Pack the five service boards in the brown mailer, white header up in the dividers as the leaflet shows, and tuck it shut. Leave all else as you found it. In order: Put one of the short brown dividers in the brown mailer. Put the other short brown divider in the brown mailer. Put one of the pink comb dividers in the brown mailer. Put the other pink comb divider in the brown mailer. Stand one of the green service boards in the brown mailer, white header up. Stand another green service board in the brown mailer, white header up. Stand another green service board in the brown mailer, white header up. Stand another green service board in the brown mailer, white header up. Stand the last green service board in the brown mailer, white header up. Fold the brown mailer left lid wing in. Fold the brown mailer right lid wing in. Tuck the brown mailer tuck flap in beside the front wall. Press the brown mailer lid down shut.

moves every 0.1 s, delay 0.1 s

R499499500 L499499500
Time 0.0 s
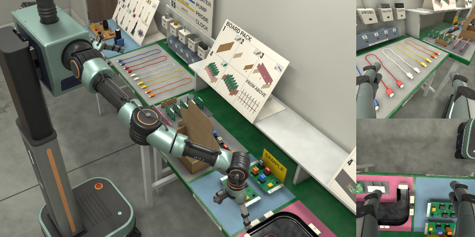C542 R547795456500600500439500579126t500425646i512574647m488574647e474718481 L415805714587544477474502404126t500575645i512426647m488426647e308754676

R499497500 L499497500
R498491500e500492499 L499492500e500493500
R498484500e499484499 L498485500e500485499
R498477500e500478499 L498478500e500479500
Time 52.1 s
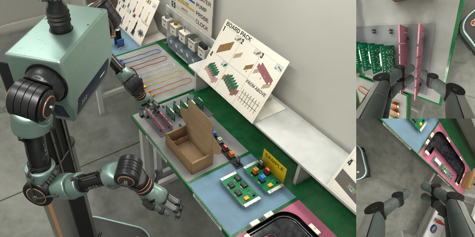C542 R495765433549587502583454469020t500481645i512518646m488518646e397748446 L469821613532593520421537451010t500518646i512490646m488490647e401709626

L500514499500501500500
L500514499
L499511499i500498500
L499506499
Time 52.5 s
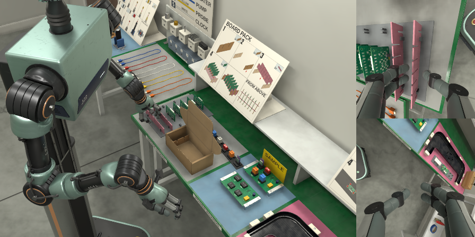C542 R495765433549587502583454469020t500481645i512518646m488518646e397748446 L469827613532593520421537451025t500522646i512480646m488480647e399715621

hold
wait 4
L500498500
hold
L499499500
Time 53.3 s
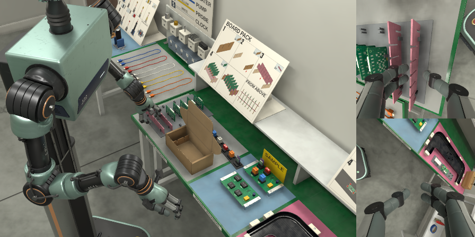C542 R495765433549587502583454469020t500481645i512518646m488518646e397748446 L469828613532593519421537451026t500522646i512479646m488479647e399716620

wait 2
Lt500494501i500504501m500504501
Lt500490498
Lt500489498i500504501m500504501
Lt500489497i500505500m500506500
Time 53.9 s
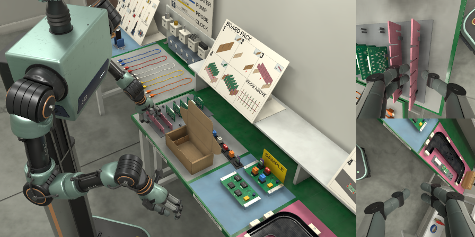C542 R495765433549587502583454469020t500481645i512518646m488518646e397748446 L469828613532593519421537451022t500520646i512480647m488481647e399716620

Lt500490497i500506499m500506499
Lt500490497i500506499m500507499
Lt500491497i500505499
Li500506499m500507498
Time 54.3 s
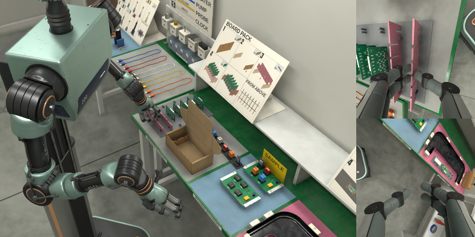C542 R495765433549587502583454469020t500481645i512518646m488518646e397748446 L469828613532593519421537451001t500505642i512486647m488487647e399716620

Lt500493497i500506499m500508497
Lt500491497i500506499m500509497
Lt500491496i500508498m500509496
Lt500490496i500509497
L500498500t500489494
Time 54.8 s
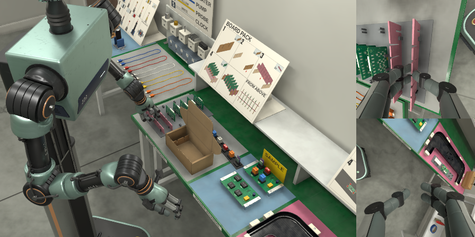C542 R495765433549587502583454469020t500481645i512518646m488518646e397748446 L469828613532593519421537451000t500502642i512487648m488487648e399716620

L500491500
L500483499
L504476494
L509472488
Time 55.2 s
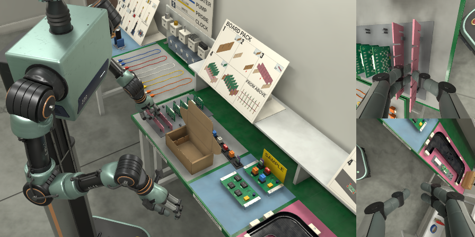C542 R495765433549587502583454469020t500481645i512518646m488518646e397748446 L469824613532593519421537451000t500501642i512487648m488487647e400713623

L516466481
L520462476
L522460472
L523461471500499500500
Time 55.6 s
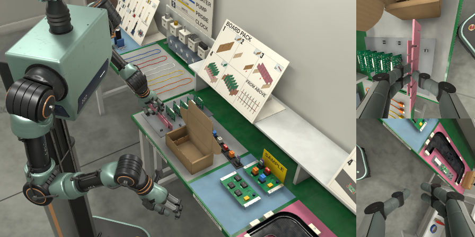C542 R495765433549587502583454469020t500481645i512518646m488518646e396748446 L475810605532593519421537451000t500501642i512487648m488487647e404708629

L524462468
L523467467
L524471462
L524478460
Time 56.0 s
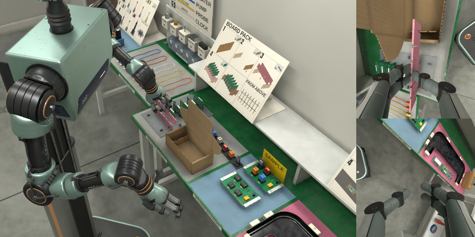C542 R495765433549587502583454469020t500481645i512518646m488518646e397748446 L485795592531593520421537451000t500501642i512487648m488487647e408713626

L523487460501500499500
L523495460
L525505463
L530516466
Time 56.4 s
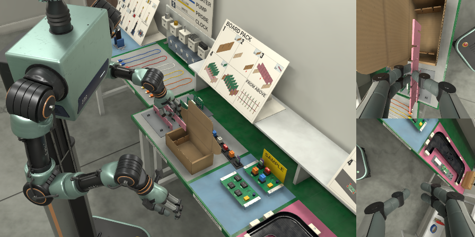C542 R495765433549587502583454469020t500481645i512518646m488518646e397748446 L495789576532593520422538451000t500501642i512487648m488487647e404736595

L532527475500500500500
L532535486
L528539494
L520539498
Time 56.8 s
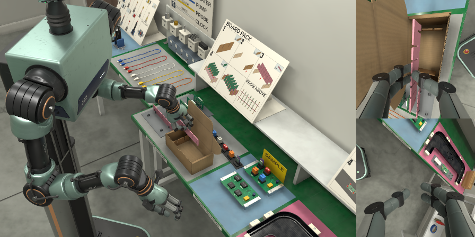C542 R495765432549587502583454469020t500481645i512518646m488518646e397748446 L509800564532593521421538451000t500501642i512487648m488487647e414745573

L511536500
L503530500
L499520500
L499507500
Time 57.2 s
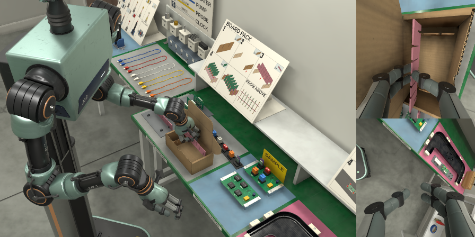C542 R496765433549587502583454469020t500481645i512518646m488518646e396748446 L515815563532593521422538451000t500501642i512487648m488487647e421747572

hold
hold
hold
hold
L499499501499500499500
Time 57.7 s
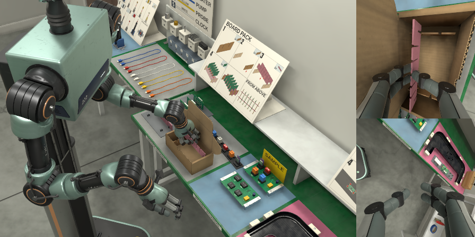C542 R495765433549587502583454469020t500481645i512518646m488518646e396748446 L515817563532593520422538451000t500501642i512487648m488487647e421747572

L500500503495500498500
L500500504492501496500
L500502504494501497500
L499504502
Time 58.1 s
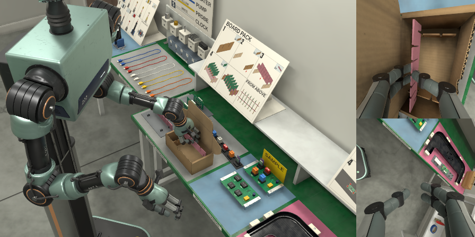C542 R495765433549587502583454469020t500481645i512518646m488518646e397748446 L515818564535593514423537449000t500501642i512487648m488487647e420746576

L500504500
L499505499
L499505500
L499504500
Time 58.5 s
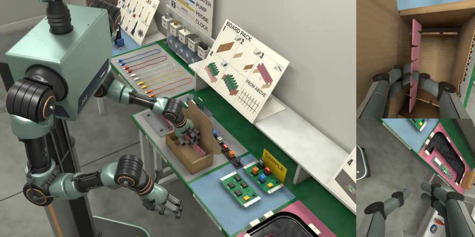C542 R495765433549587502583454469020t500481645i512518646m488518646e397748446 L515820564535593513423537448000t500501642i512487648m488487647e420746577

L499504501
L499505501
L499505500
L499505500
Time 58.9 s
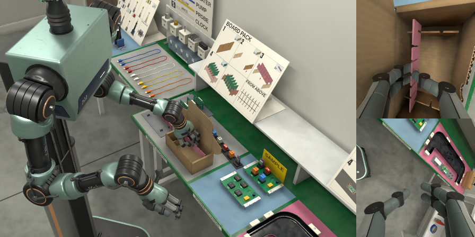C542 R495765433549587502583454469020t500481645i512518646m488518646e397748446 L516822564536593513423537448000t500501642i512487648m488487647e421746577

L499505500
L499504500
L499501501
L498500502
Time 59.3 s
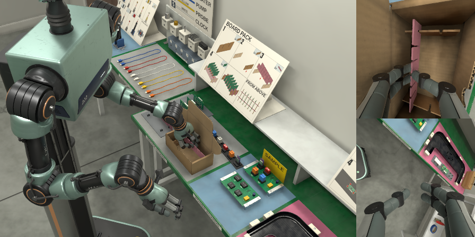C542 R495765433549587502583454469020t500481645i512518646m488518646e397748446 L515825564536593513423537449000t500501642i512487648m488487647e421746577

L498501501
L499503500
L499503500501500500500
L500503500502500501500
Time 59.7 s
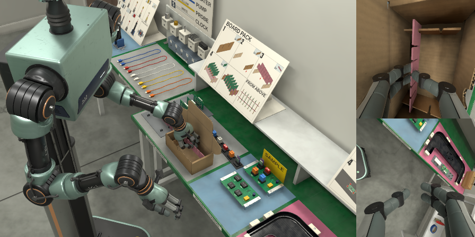C542 R495765433549587502583454469020t500481645i512518646m488518646e397748446 L515826565535593513423537449000t500501642i512487648m488487647e421746577

L500503499502500501500
L500503499502500501500
L499503499502500502500
L499503499502500502500
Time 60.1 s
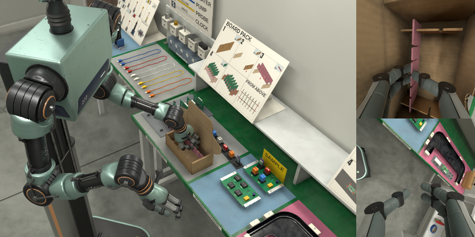C542 R495765433549587502583454469020t500481645i512518646m488518646e397748446 L516827564534593516422537450000t500501642i512487648m488487647e423747575

hold
hold
Lt500501500i500498500m500499500
Lt500510504i500495500m500495500
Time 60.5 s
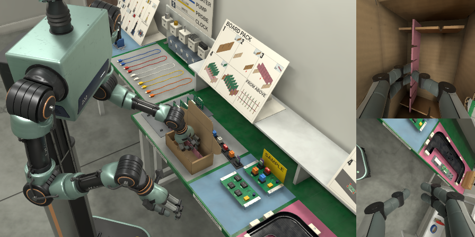C542 R495765433549587502583454469020t500481645i512518646m488518646e397748446 L515828564532593517421537450000t500501642i512487648m488487648e424747573

Lt500511504
Lt500512504i500496499m500496499
Li500499499m500498499
Lt500502500m500500499
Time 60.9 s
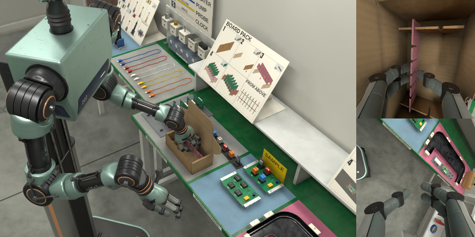C542 R495765433549587502583454469020t500481645i512518646m488518646e397748446 L515828564532593517421537450013t500513646i512482648m488482647e424747573

Lt500499499
Lt500498499m500500501
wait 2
L500487500
L498475501
L492471505m500500499
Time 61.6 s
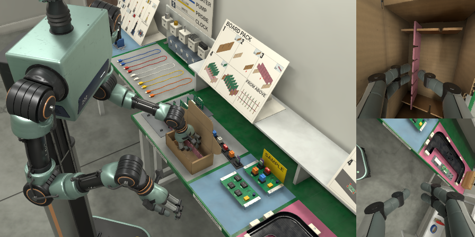C542 R496765433549587502583454469020t500481645i512518646m488518646e397748446 L516825564533593517421537450013t500512646i512482647m488482647e423747574

L484475510499500502500
L475477517498500504500
L468479524498500505500
L466484529497500505500
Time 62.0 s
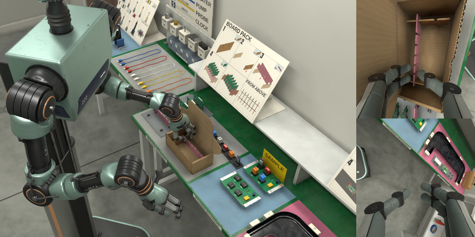C542 R495765433549587502583454469020t500481645i512518646m488518646e396748446 L508814569529594515420533450013t500512646i512482647m488483647e417745581

L466489534497500506500
L468497539497500507500
L472503541496500507500
L475508543496500507500
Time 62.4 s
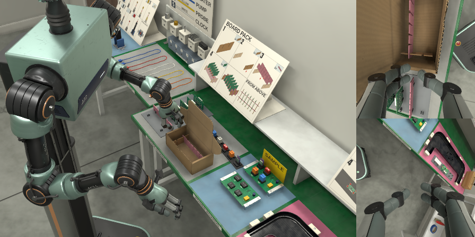C542 R495765433549587502583454469020t500481645i512518646m488518646e396748446 L494811584521597511418524449013t500512646i512482647m488482646e411734605

L477511545496500507500
L479512545497500507500
L481510545497500506500
L485506543497500505500
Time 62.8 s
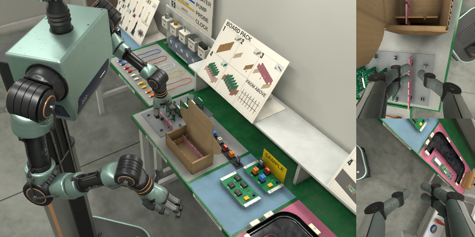C542 R495765433549587502583454469020t500481645i512518646m488518646e396748446 L484816603511599506416512448013t500512646i512482647m488482646e417717627

L490502541498500505500
L496504531498500503500
L499507520499500502500
L499505509
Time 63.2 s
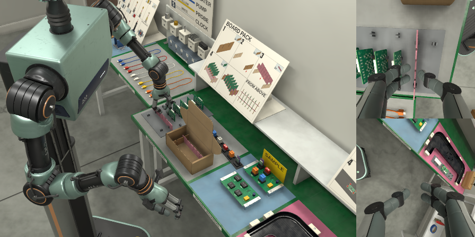C542 R495765433549587502583454469020t500481645i512518646m488518646e396748446 L481818618505600503415506447013t500512646i512482647m488482646e425704637

hold
hold
L499499499
L499501500t500503500i500503499m500503500
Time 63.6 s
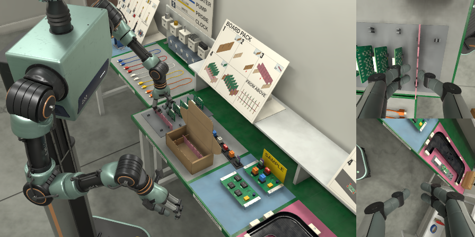C542 R495765433549587502583454469020t500481645i512518646m488518646e397748446 L481819620504600503415505447013t500512646i512482647m488482646e425705637

L499505500
L499511500
L499514499
L499514499i500501500
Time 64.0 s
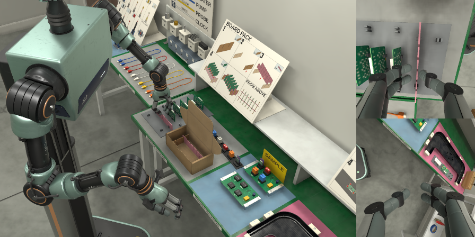C542 R495765433549587502583454469020t500481645i512518646m488518646e397748446 L481823620504600503415505447013t500515646i512485646m488485646e423708635

L499511499
L499506499
hold
hold
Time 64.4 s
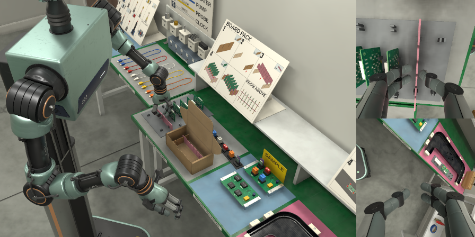C542 R495765433549587502583454469020t500481645i512518646m488518646e397748446 L481827620504600503415505447013t500515646i512486646m488485646e422714630

hold
Lt500492499i500508498m500508498
hold
Li500508498m500508498
Li500507498m500507498
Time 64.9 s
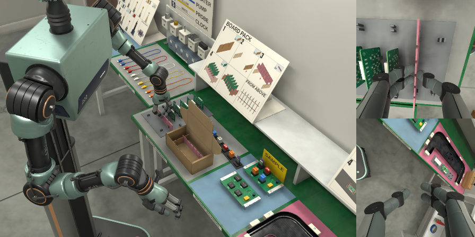C542 R495765433549587502583454469020t500481645i512518646m488518646e397748446 L481827620504600503415505447001t500510645i512491645m488491645e421714630

Lt500495499i500508497m500508497
Lt500493498i500509496m500508496
Lt500490497i500509496m500509496
Lt500489496
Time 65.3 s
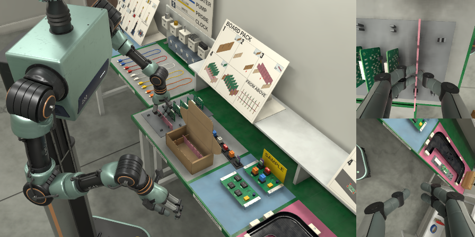C542 R495765433549587502583454469020t500481645i512518646m488518646e397748446 L481827620504600503415505447000t500510646i512494645m488494644e421714630

Lt500487494m500509496
Lt500487493
hold
hold
L499491500
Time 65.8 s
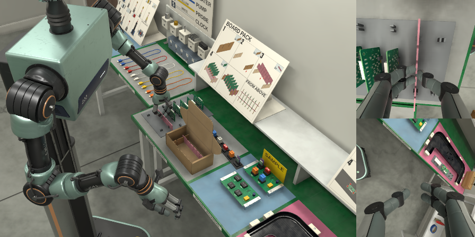C542 R495765433549587502583454469020t500481645i512518646m488518646e397748446 L481827620504600503415505447000t500509645i512494645m488494645e421714630

L500482499
L503475492
L506470484
L508465475499500501500
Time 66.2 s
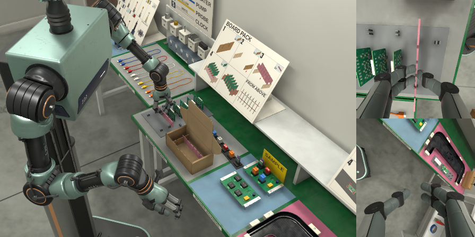C542 R495765433549587502583454469020t500481645i512518646m488518646e397748446 L482819618505600503415505447000t500509645i512494645m488494645e424708635

L510461468499500502500
L512460464499500502500
L514461462499500502500
L516467460499499502500
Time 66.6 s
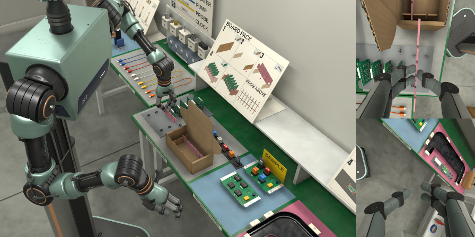C542 R495765433549587502583454469020t500481645i512518646m488518646e396748446 L487803605502600502415503447000t500509645i512494645m488494645e433697641

L518472457498499502500
L517482458
L517490458499500501500
L518497457499500502500
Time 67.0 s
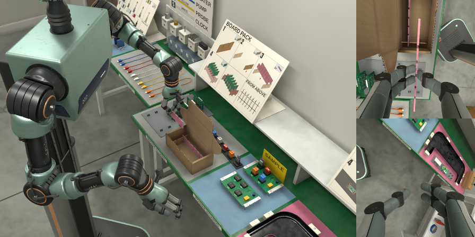C542 R495765433549587502583454469020t500481645i512518646m488518646e397748446 L494793587500600500415500447000t500509645i512494645m488494645e432711634

L519502457
L520506456499500502500
L521511454499500502500
L522515455499500502500
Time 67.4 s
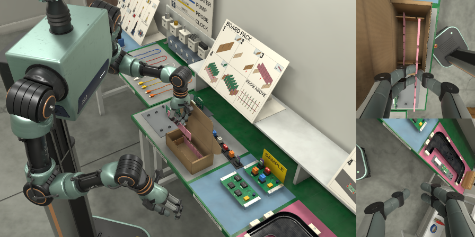C542 R495765433549587502583454469020t500481645i512518646m488518646e397748446 L503795569497600498416496447000t500509645i512494645m488494644e431738606

L521521462
L517525476499500501500
L506528502
L497529519
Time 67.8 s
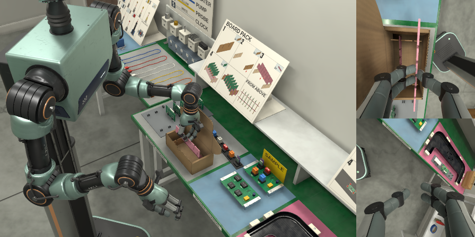C542 R496765432549587502583454469020t500481645i512518646m488518646e396748446 L511805555494600497416493447000t500509645i512494645m488494644e437747580

L495529517500500500500
L497524507
L499513500
hold
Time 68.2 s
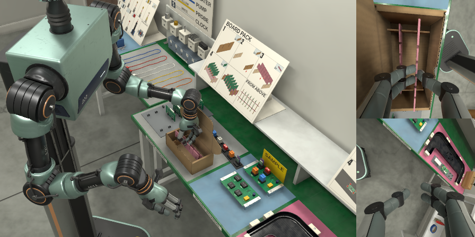C542 R495765433549587502583454469020t500481645i512518646m488518646e396748446 L510816561494600497416493447000t500509645i512494645m488494644e437747583

L500499499
hold
L498500501500500498500
L497501500503500494500
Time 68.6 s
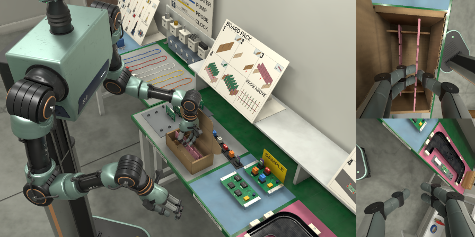C542 R495765433549587502583454469020t500481645i512518646m488518646e396748446 L510817560494600497416493447000t500509645i512494645m488494644e437747583

L496503498505501492500
L497504498503501494500
L498505499
L499505500
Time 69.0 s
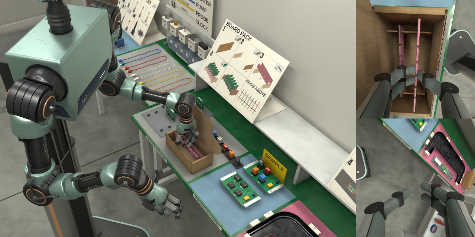C542 R495765433549587502583454469020t500481645i512518646m488518646e396748446 L509818560503600501415503448000t500509645i512494645m488494644e432747580

L500505501
L499505501
L498505500
L498504500
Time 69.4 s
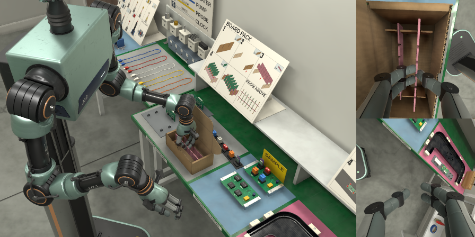C542 R496765433549587502583454469020t500481645i512518646m488518646e397748446 L509821560503600501415503448000t500509645i512494645m488494644e432747580

L499504500
L500504500
L500503500
L499503500
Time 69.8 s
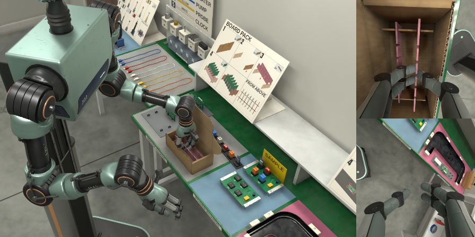C542 R495765433549587502583454469020t500481645i512518646m488518646e396748446 L509823560503600501415503448000t500509645i512494645m488494644e432747579

L499502500
L499502500
hold
hold
